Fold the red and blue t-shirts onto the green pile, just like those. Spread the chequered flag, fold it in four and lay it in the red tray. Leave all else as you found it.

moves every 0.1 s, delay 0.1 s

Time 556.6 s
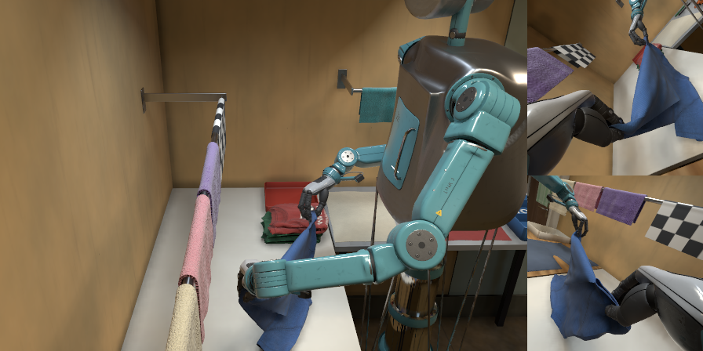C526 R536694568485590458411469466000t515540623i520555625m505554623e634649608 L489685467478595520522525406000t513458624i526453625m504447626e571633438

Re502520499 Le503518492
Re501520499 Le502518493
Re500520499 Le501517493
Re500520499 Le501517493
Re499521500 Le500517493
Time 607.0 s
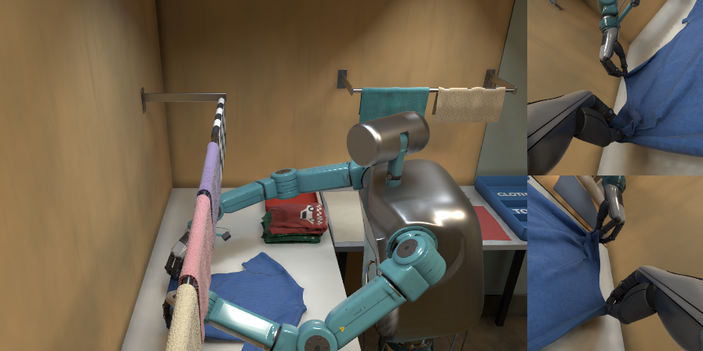C526 R432731547469595496447479418000t516542623i521554625m504552624e518685608 L438733497471595512554526420000t512457624i526454624m504446626e529709454

R500500489496505499500 L498502509504487498500
R500499488496506499500 L498502509504487498500
R500500488496506499500 L498502510505487497500
R500502490496505499500 L498504509505487497500
R500503490495505499500 L498505509505487497500
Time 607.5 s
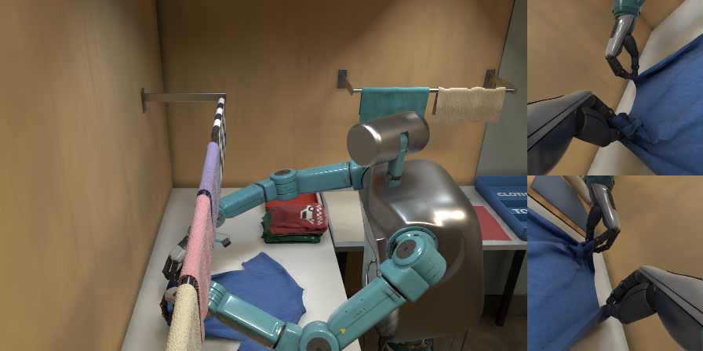C526 R431731541471595492438474425000t516542623i521554625m504552624e517684605 L437734502473595513572529438000t512457624i526454624m504447626e531713458

R500505490495506498500 L499505509505487497500
R500506490496506498500 L499506508505488497500
R501506492496505499500 L499506507504490497500
R501505494497503500500 L499505505503492498500
R500503496498502500500 L499504504502494499500
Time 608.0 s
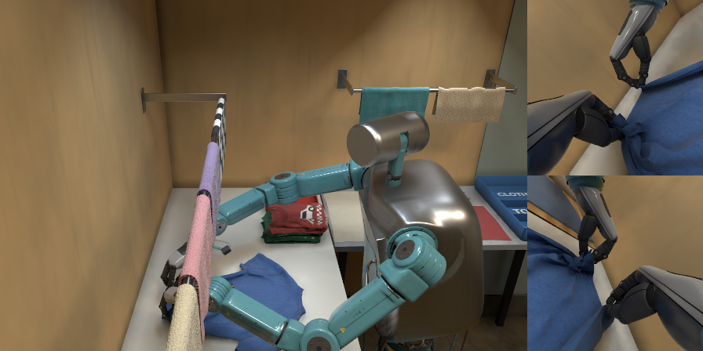C526 R431734535472595487431471434000t516542623i521554625m504552624e517686602 L436737507475595516586530458000t513457624i526453624m504447626e533717463

R500502497499502499500 L499503503502496499500e500499500
R500501498 L500501501501498499500
L500500500
hold
hold
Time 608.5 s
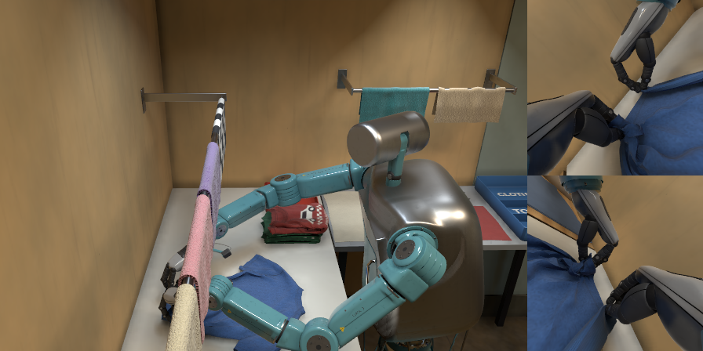C526 R432735534473595486429470436000t516542623i521554625m504552624e517687601 L436738508476596517589529464000t513457624i526453624m504447626e533717464

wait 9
R499501499 L500499499500499500500
R499501498 L500498498
R498501496499500500500 L500498497500498500500
R498501495 L500497496500497500500
R497502494 L500496495499496500500
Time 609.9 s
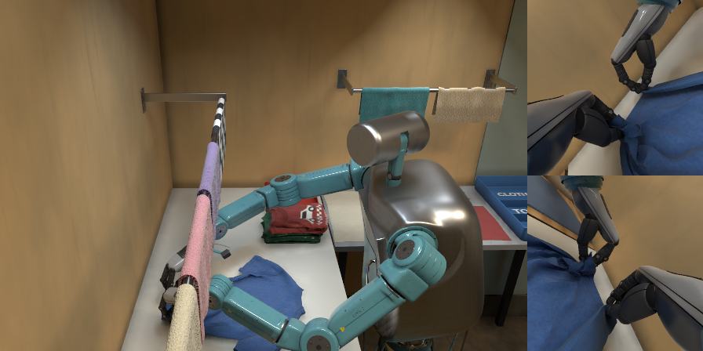C526 R431735533473595485429470437000t516542623i521554625m504552624e517687600 L436737507475596516589529465000t513457624i526453625m504447626e533717464

R497503494 L500494493499496500500
R497504494 L500495493500495500500
R497504494 L501496492500495500500
R497504495 L501497492499495500500
R498504496 L500498491499494500500
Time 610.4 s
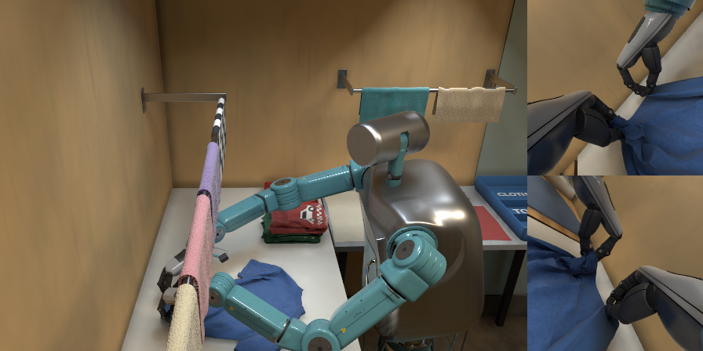C526 R430736530473595485429469437000t516542623i521554625m504552624e517688594 L436735504474596514592529472000t513457624i526453625m504447626e534717463

R498504497 L500499491499494500500
R499504497 L500499491499494501500
R499504497 L500499491499494501500
R499505497500500499500 L500500491499494501500
R499504498 L500500491500494500500
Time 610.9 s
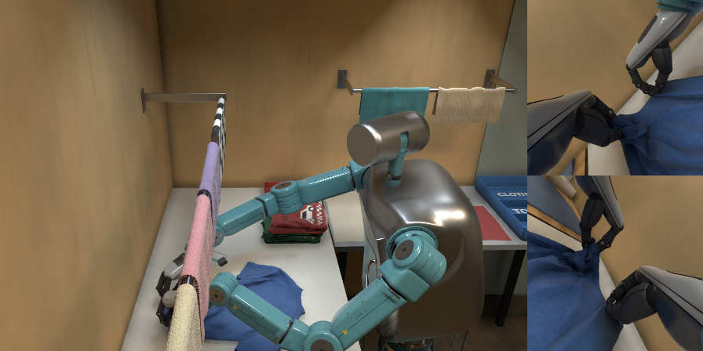C526 R429739529473595485429469437000t516542623i521554625m504552624e518688590 L436734499472596509594529481000t513457624i526453625m504447626e535719463

R499503499 L499500491500494500500
L499500492499494501500
R499501499 L500501492498493501500
R499501500 L500503492498493501500
R500501500 L499504493499494500500
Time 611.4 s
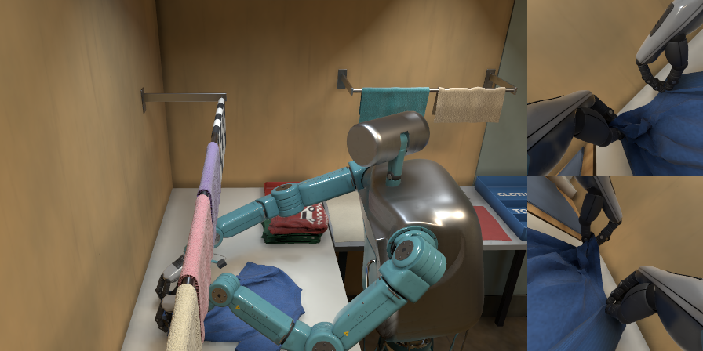C526 R428740528474595485429470437000t516542623i521554625m504552624e518689586 L436734494470595505595530492000t513457624i526453625m504447626e536720463

L499504494499495500500
L499503495499495501500
L500503496499496501500
L500502498
L500501499
